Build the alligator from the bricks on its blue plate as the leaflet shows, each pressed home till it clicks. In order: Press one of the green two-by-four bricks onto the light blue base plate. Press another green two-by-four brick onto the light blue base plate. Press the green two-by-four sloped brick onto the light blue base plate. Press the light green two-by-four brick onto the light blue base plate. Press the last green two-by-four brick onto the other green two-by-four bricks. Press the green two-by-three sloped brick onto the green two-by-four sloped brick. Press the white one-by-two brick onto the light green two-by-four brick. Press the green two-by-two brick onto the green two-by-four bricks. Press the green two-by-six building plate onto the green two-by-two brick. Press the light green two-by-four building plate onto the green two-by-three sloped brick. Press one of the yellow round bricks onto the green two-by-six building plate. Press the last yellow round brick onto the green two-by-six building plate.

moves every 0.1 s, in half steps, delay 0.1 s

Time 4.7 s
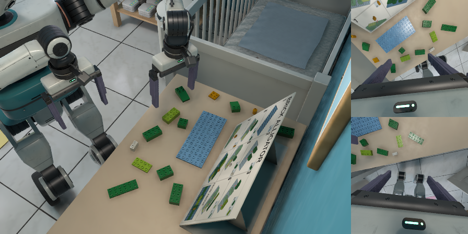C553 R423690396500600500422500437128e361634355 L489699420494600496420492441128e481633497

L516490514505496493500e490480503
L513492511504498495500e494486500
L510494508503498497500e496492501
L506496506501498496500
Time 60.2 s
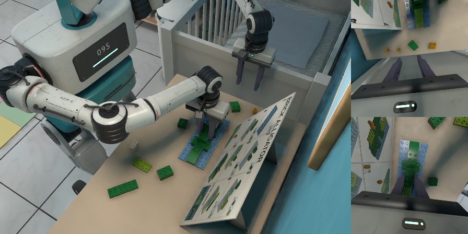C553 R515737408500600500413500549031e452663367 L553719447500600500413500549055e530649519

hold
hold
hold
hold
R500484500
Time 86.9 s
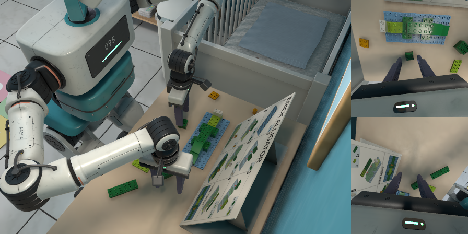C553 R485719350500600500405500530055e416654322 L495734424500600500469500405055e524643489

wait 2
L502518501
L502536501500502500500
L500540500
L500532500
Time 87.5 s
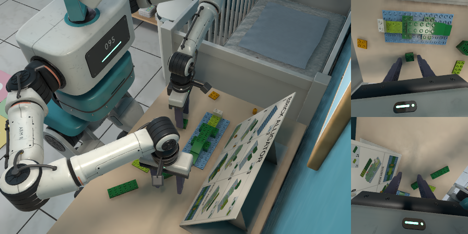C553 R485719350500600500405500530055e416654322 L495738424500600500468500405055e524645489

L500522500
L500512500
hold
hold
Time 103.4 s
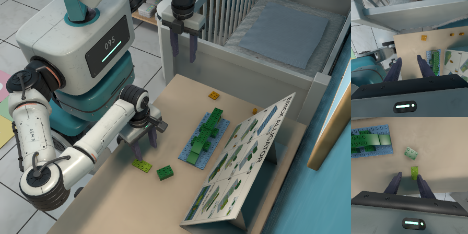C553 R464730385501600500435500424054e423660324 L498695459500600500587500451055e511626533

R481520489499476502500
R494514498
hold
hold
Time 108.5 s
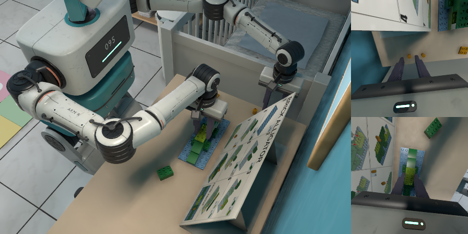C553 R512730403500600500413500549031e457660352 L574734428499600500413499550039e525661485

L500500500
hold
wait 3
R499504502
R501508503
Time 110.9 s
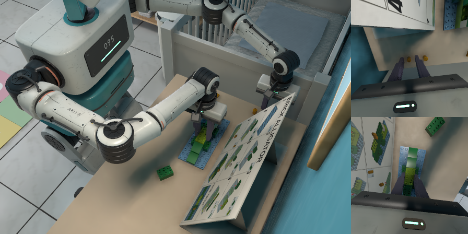C553 R512734404500600500413500549031e458662353 L574743428500600500413500549039e525664484

hold
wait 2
L503504499
L505504498
hold
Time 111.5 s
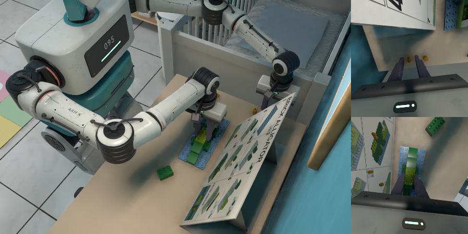C553 R512734404500600500413500549031e458662353 L574743428500600500413500549039e525665484

L503504499500500500500
hold
hold
R500516500
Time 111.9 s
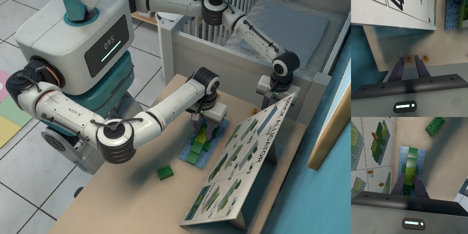C553 R512734404500600500413500549031e458662353 L574743428500600500413500549039e525665484

R500504500500500500523 L503502499500500500462
R500500500
hold
hold
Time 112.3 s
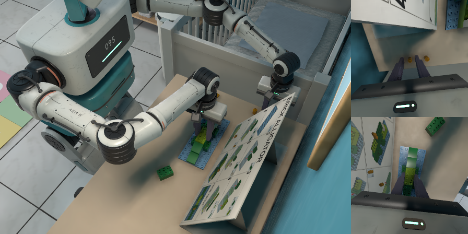C553 R512734404500600500413500549031e458662352 L574743428500600500413500549039e525665484

hold
hold
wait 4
L497500501
hold
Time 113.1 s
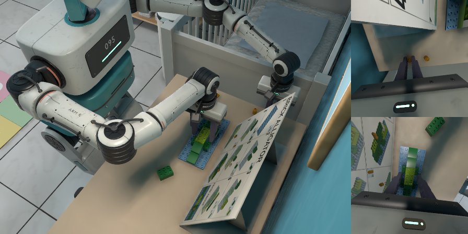C553 R512734404500600500413500549054e458662352 L574743428500600500413500549014e525665484

hold
hold
R500486500 L500484500
R498472499 L496466501500496500500
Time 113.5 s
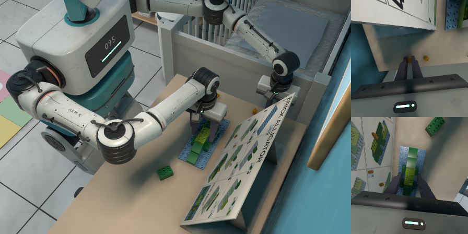C553 R512734404500600500413500549054e458661352 L574743428500600500413500549014e525664484

R487460489 L474454508500480500500
R470454477500498500500 L450452516502462501500
R453462460500492500500 L423460525501446503500e505458574
R439476446500484500500 L402470531499436502500
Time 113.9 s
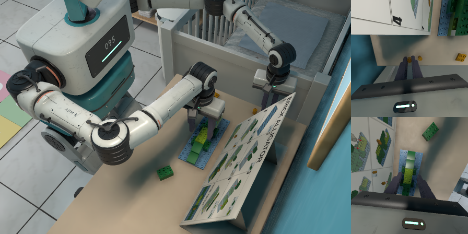C553 R508724400501600500412501547054e452657346 L566733430501600500405501530014e527656496

R429484438499472502500 L388476528499428502500
R424488434499462502500 L379476523501422504500
R421490431499456502500 L381478495501418504500e495474519
R419492429499456502500 L389476460501418503500e497470473
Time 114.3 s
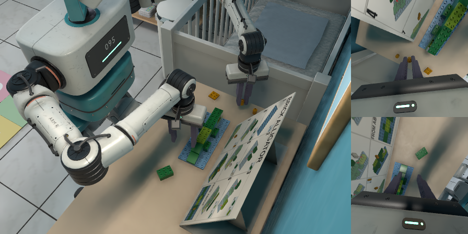C553 R492721386501600500403501525054e436656331 L542727436501600500403501474014e526650509

R427494436499456502500 L410480431501420503500e498472435
R439494446499456502500 L436486418501420503500
R455494460499462502500 L459498426499430502500
R469498474499472502500 L473512446497448501500
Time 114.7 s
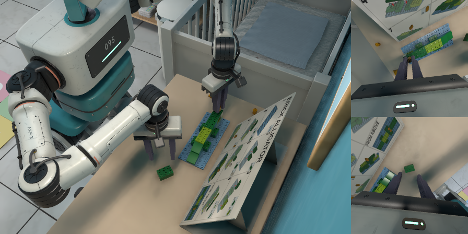C553 R476719373501600500400501492054e419657322 L524724421500600501435501424014e525646493

R484500486499484502500 L484518469497470501500
R494500494 L496514488
R498500499 L501508498
L499504502500500500500
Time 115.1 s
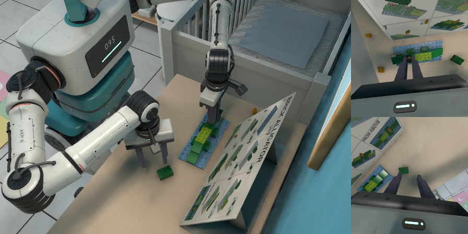C553 R473719370501600500402501482054e416657322 L521727415500600500451500413014e525647489

hold
L500500500
hold
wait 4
L502504501
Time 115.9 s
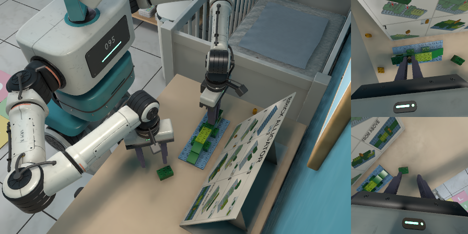C553 R473719370500600500402500482054e416657322 L521727415500600500451500413014e525647489

L501508503
L501510503
L500510500
L500510500
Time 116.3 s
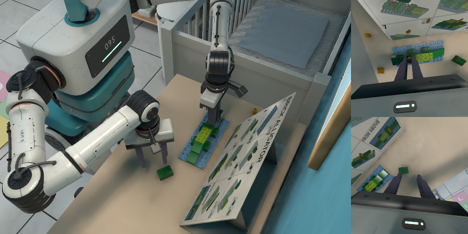C553 R473719370500600500402500482054e416657322 L521729416500600500451500413014e525648489

L500508500
L500506500
L500504500
hold
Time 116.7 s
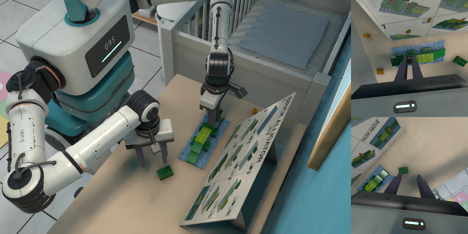C553 R473719370500600500402500482054e416657322 L521730416500600500451500413014e525649489

hold
L500508500
L500514500
L500516500
L500518500
hold
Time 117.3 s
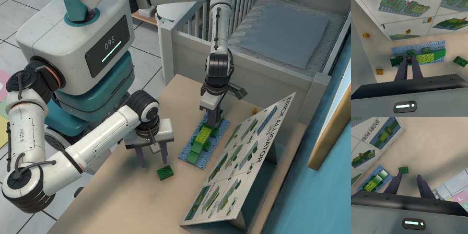C553 R473719371501600500402501482054e416657322 L521731416500600500451500413014e525650489

hold
L500510500
L500502500500500500524
L500500500
hold
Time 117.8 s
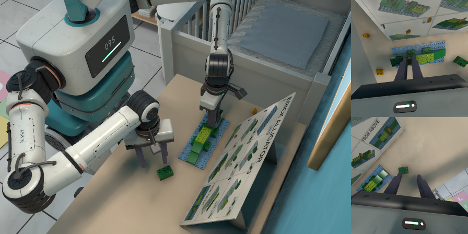C553 R473719370500600500402500482054e416657322 L521731416500600500451500413014e525650489

hold
hold
hold
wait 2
L500486500e497486501
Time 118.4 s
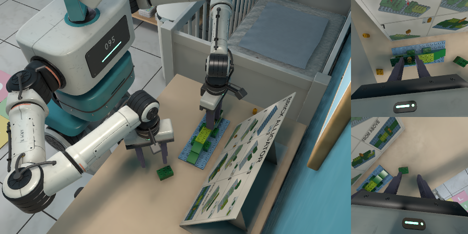C553 R473719370500600500402500482054e416657322 L521731416500600500451500413038e525650489

L504470501
L520462509
L543466522
L569486538
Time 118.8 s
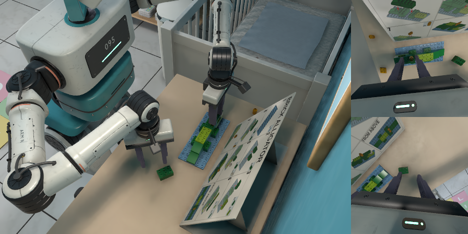C553 R473719370500600500402500482054e416657322 L524724417500600500451500413038e525646491

L591504548
L599518555e505516538
L597522554e504514531
L589524547e503518520
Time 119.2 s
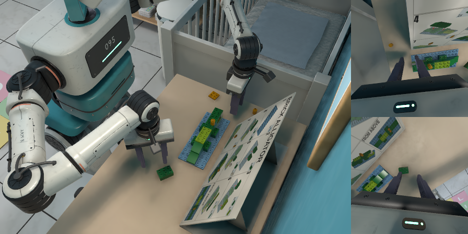C553 R473719370501600500402500482054e416657322 L547726429499600500451500413038e526649501

L579526541e503518510
L559528532
L537526520
L518520509
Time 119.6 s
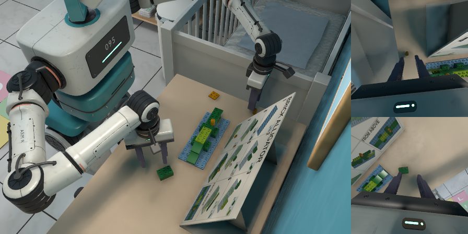C553 R473719370500600500402500482054e416657322 L560731436499600500451500413038e527653502

L506514502
hold
hold
hold
hold
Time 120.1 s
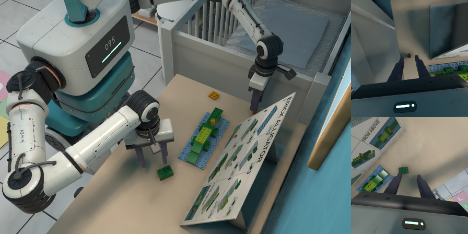C553 R473719370500600500402500482054e416657322 L561734436500600500451500413038e527654502

L499520502
L499538502
L499540502
L500532500
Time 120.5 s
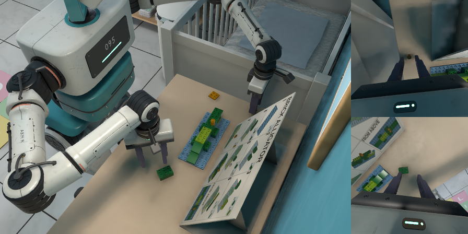C553 R473719370500600500402500482054e416657322 L561740437500600500451500413038e527658502

L500524500
L500514500
hold
hold
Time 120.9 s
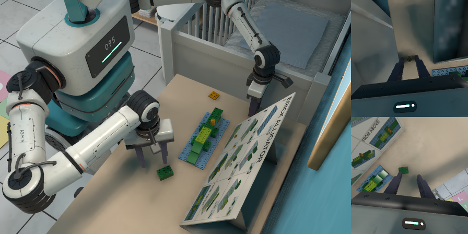C553 R473719370500600500402500482054e416657322 L561743437500600500451500413038e527659502

hold
L500500500500500500462
hold
hold
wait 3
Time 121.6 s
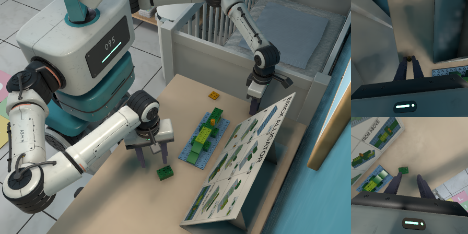C553 R473719370500600500402500482054e416657322 L561743437500600500451500413015e527659502

hold
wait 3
L500484500
L496466499
L482448491e497470508
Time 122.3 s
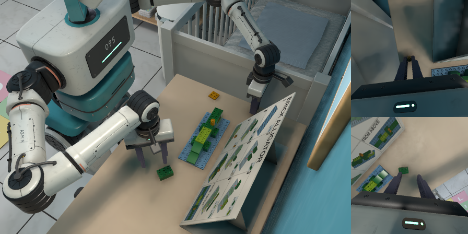C553 R473719370500600500402500482054e416657322 L561740437500600500451500413014e527658502

L461438484e497460503
L430442471
L404452459
L391460454
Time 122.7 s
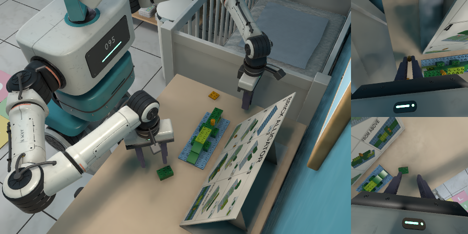C553 R473719370500600500402500482054e416657322 L546727430501600500451500413014e526650502

L387466453e494472475
L395474456e493470468
L408482461
L430496471
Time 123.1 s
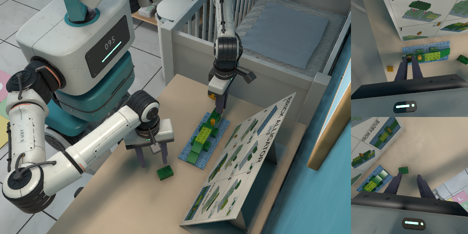C553 R473719370500600500402500482054e416657322 L523721421501600500451501413014e525644495

L452506481
L474512489
L493512495
hold
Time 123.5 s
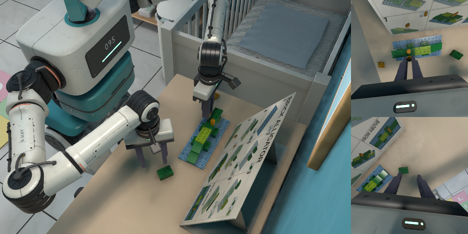C553 R473719370500600500402500482054e416657322 L516723418500600500451500413014e524644492

hold
hold
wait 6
L500504500
L500510500
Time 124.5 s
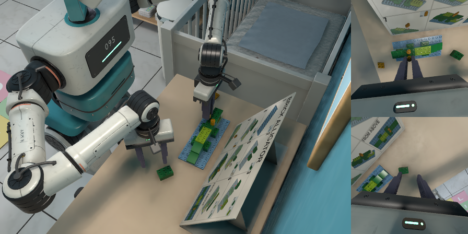C553 R473719370500600500402500482054e416657322 L516724418500600500451500413014e524645492

L500522500
L500530500
L501524498
L503512497
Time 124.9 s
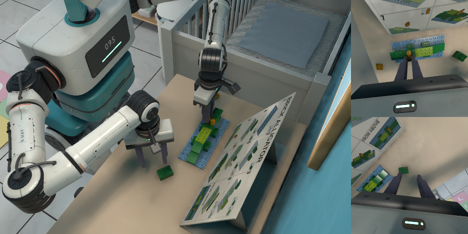C553 R473719370500600500402500482054e416657322 L516729418500600500451500413014e525647491

L503506499
L502504501
L500504500
L500504500
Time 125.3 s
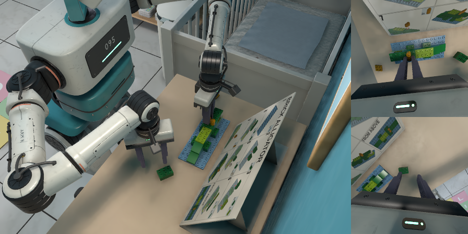C553 R473719370500600500402500482054e416657322 L517730418500600500451500413014e525648491

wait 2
L500510500
L500516500
L500516500
L500518500
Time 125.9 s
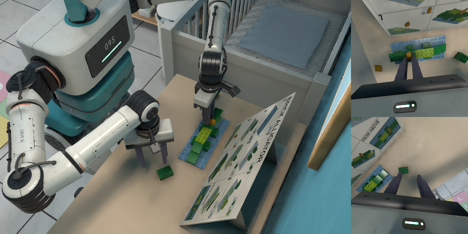C553 R473719371501600500402501482054e416657322 L517731418500600500451500413014e525649491

L500520500
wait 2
L500510500
L500502500499500502524
L500500500
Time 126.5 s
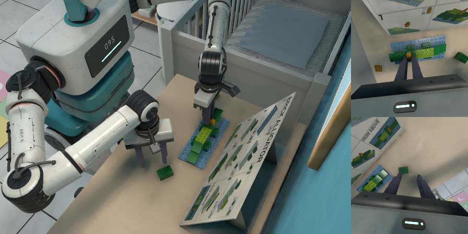C553 R473719370500600500402500482054e416657322 L517731418500600500451500413014e525649491

L500500500500500500500
hold
hold
hold
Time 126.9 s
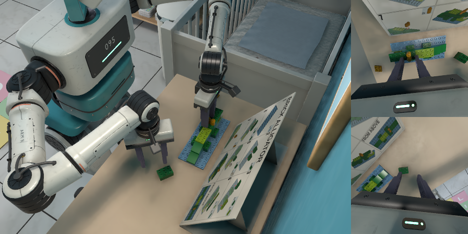C553 R473719370500600500402500482054e416657322 L517731418500600500451500413038e525649491

hold
L500484500
L501468504e496478505
L503458522
L504458548500502500500
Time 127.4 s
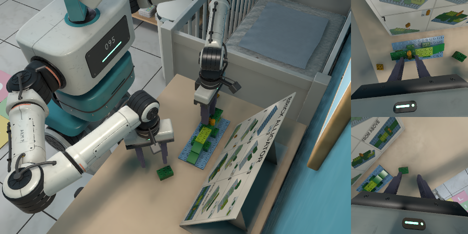C553 R473719370500600500402500482054e416657322 L517726419500600500451500413038e525646492

L510468580500518500500
L513480607500536500500
L513490617502554501500e487504619
L513494617502568501500e478510615
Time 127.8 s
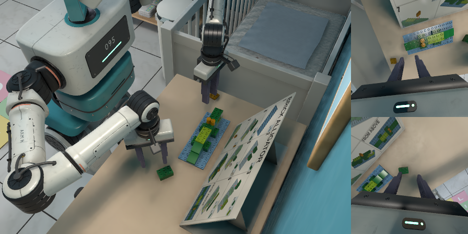C553 R473719371500600500402500482054e416657322 L520720442501600499431500428038e524644517

L512496602502574501500e474516601
L510498584502572501500e473516580
L507500562502558501500
L504500542502542501500
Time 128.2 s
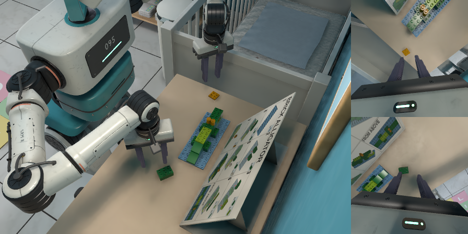C553 R473719370500600500402500482054e416657322 L522719460500600499404499472038e518648536

L503500522503522499500
hold
L500500500502500501500
hold
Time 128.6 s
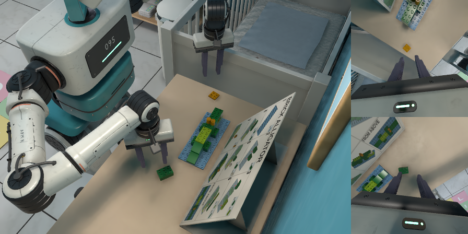C553 R473719370500600500402500482054e416657322 L522719463500600500402500482038e517649538

L501500498500500500500
hold
L500500500
hold
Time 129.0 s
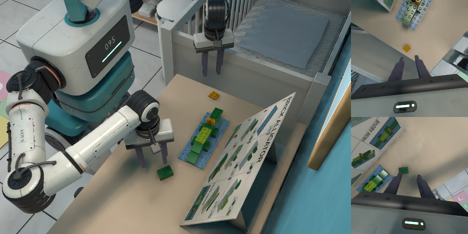C553 R473719370500600500402500482054e416657322 L522719463500600500402500482038e517649538

hold
hold
hold
hold
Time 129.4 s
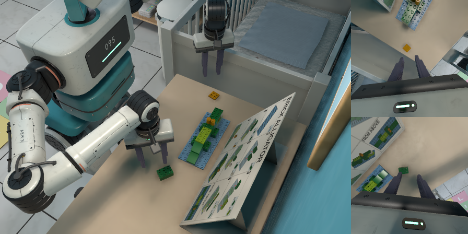C553 R473719370500600500402500482054e416657322 L522719463500600500402500482038e517649538

done
